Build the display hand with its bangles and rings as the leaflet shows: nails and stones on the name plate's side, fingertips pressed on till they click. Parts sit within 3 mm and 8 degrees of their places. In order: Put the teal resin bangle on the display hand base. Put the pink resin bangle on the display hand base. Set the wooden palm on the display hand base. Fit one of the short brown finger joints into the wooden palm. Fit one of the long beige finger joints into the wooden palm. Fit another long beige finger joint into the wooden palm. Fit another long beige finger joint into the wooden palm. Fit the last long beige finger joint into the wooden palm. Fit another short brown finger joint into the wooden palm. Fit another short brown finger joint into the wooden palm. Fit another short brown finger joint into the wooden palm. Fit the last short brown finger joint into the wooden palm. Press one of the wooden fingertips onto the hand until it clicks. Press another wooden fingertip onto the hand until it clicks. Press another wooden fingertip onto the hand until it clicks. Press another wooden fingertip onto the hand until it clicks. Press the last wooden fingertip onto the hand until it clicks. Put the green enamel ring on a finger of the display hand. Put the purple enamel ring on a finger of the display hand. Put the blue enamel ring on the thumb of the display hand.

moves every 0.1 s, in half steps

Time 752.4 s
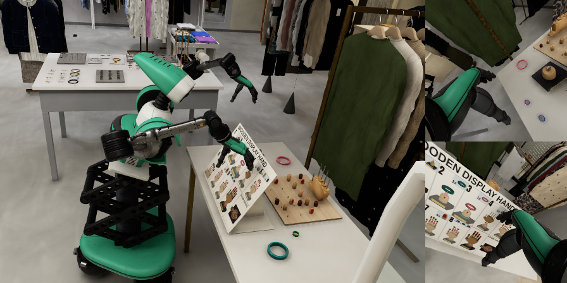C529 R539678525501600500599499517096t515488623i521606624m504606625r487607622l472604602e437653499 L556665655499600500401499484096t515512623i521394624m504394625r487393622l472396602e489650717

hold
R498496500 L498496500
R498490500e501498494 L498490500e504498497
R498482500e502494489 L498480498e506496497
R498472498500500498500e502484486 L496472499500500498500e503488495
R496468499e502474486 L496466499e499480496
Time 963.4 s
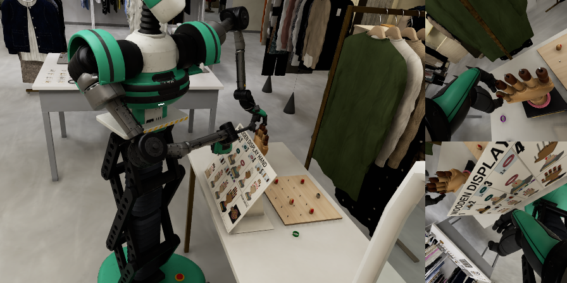C529 R527673568468513594530595497028t515525624i521569625m504568625r488569622l472571609e466637470 L576690630503600505411504454020t515471624i524436625m507435625r490460561l478460555e532563632

L500470500r500500504l500500502
L498476500
Lr500500502
L500496500l501500502
hold
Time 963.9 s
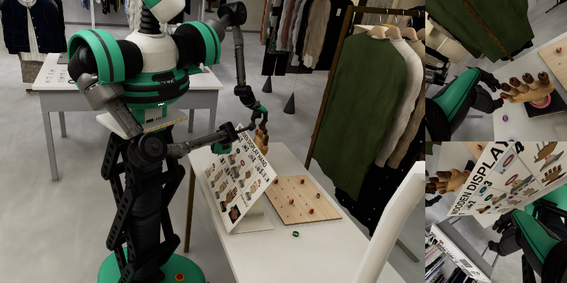C529 R526673568468513594530595497028t515525624i521569625m504568625r488569622l472571609e466637470 L576685630503600505411504454022t515472624i524435625m507435625r491460566l478460558e529559632

hold
R504502498503504492500 L500492500l500500501
R508506499508508483500 L500482500500498500500
R514508497510510475500 L498466500500496500500
R516508498513512471500 L498450498500494500500
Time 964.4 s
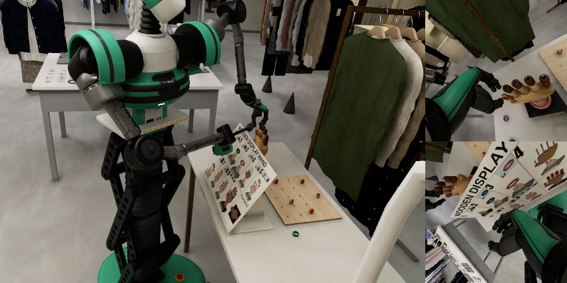C529 R528674568473512596539592499028t515525624i521569625m504568625r488569622l472571609e463639469 L576682630502600505412504453022t515472624i524435625m507435625r491460566l479460559e527556632

R516508498513512471500 L503426494500488498500
R512510497510512475500 L510414483500482498500t500503500i500497500m500497500
R510506497508510481500 L523440452498476498500
R506504497505506488500 L534484419498474498500
R504502500 L540522399498474500500i500499500e569550494
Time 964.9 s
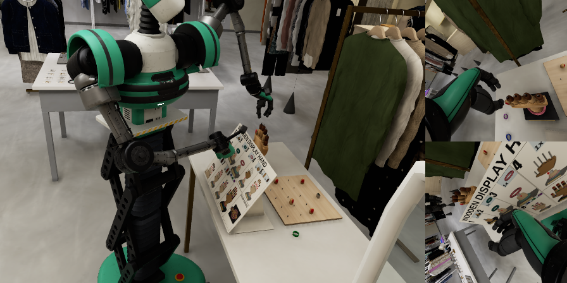C529 R532675567483509598556583502028t515525624i521569625m504568625r488569622l472571609e457643469 L579668621504600505420506440027t514474624i524432626m507432625r491460566l479460559e526547628

R504502500500502498500 L544538400500476500500
L542546399500476500500
R500500500500500500500 L542544397500476500500
L540542397500476498500
L540542399500476498500
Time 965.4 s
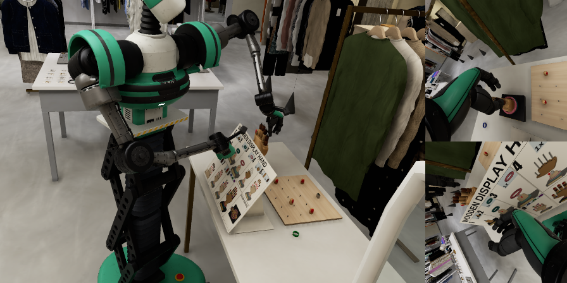C529 R532676568484509598557582502028t515525624i521569625m504568625r488569622l472571609e457644469 L589678596502600505435505424028t514474624i524432626m507432625r491460566l479460559e544570626

L540544399500476498500
L540544397500476498500
L540544397500478498500
L540542399500478498500
L540542399500476498500
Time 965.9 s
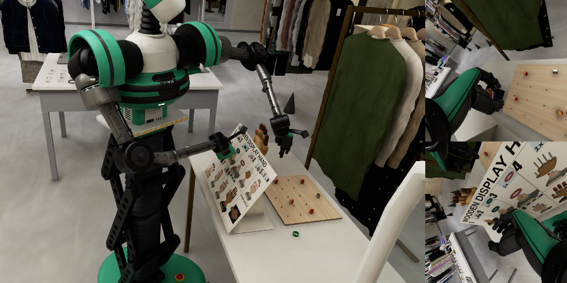C529 R532676567484509598557582502028t515525624i521569625m504568625r488569622l472571609e457644469 L598689570502600506452506412028t514474624i524432626m507432625r491460566l479460559e556599612

L540542399500476498500
L537550403498478498500e520578395
L535560411498480498500e513568389
L529576426500484496500e502562390
L521588444500488496500e492556397
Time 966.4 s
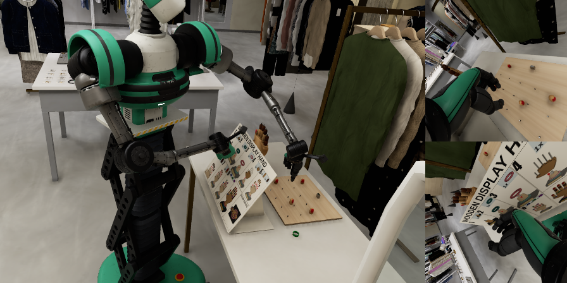C529 R532675567484509598557582502028t515525624i521569625m504568625r488569622l472571609e457644469 L607704547501600506470506405028t514474624i524432626m507432625r491460566l479460559e560619585

L513586467
L507574485498498498500
L504554498
L502534502500500498500
L502516502
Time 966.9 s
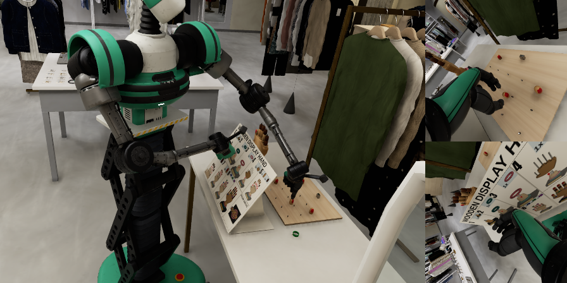C529 R532676567484509598557582502028t515525624i521569625m504568625r488569622l472571609e457644469 L608720543501600506474506404028t514474624i524432626m507432625r491460566l479460559e556628570

hold
hold
hold
hold
Le506494501
Le512484497
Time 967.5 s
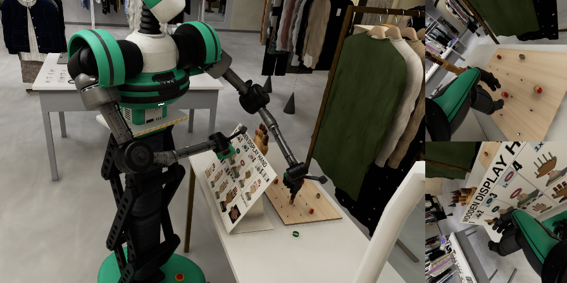C529 R532676567484509598557582502028t515525624i521569625m504568625r488569622l472571609e457644469 L609721543502600506473506404028t514474624i524432626m507432625r491460566l479460559e556628570

Le519476494
L502498500e519472490
L502498500e517472488
Le515472485
Le513472485
